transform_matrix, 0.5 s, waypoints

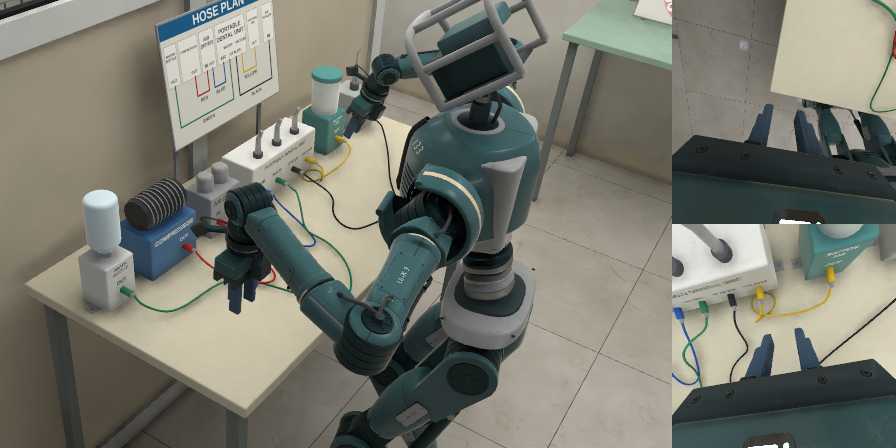R 399 -408 951, 35 -7 -93, -19 -98 0, 30. L 318 401 1025, 4 -2 -100, -19 -98 1, 31. Base. Camera -159 1399 1977, 25 -78 -57, -93 -36 8
right matrix: 0.916 -0.193 0.352 0.399 -0.179 -0.981 -0.072 -0.408 0.359 0.002 -0.933 0.951; gripper: 0.030
left matrix: 0.981 -0.192 0.041 0.318 -0.191 -0.981 -0.018 0.401 0.044 0.010 -0.999 1.025; gripper: 0.031
base: 0.000 0.000 0.000

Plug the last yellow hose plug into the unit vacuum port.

right matrix: 0.917 -0.193 0.348 0.380 -0.181 -0.981 -0.068 -0.415 0.355 -0.001 -0.935 0.965
base: 0.000 0.000 0.001
